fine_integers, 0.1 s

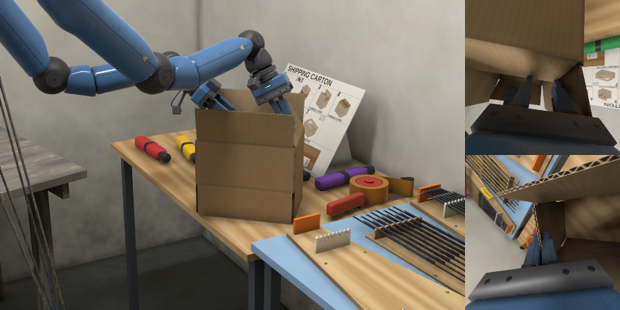R 706 -266 258, 21 -45 -87, -56 67 -48, 7. L 674 -80 236, 50 -60 -62, 77 64 1, 40. Base. Camera -557 -1566 821, 60 72 -34, 77 -64 0
70608,-26624,25818,-9675,28188,-7848,733,67389,-7959,23646,9740,20621,-4644,3972,0,0,0

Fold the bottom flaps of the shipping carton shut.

70570,-26565,25784,-10025,28227,-7728,4733,67320,-8085,23058,9746,20661,-4645,4013,17,-4,0
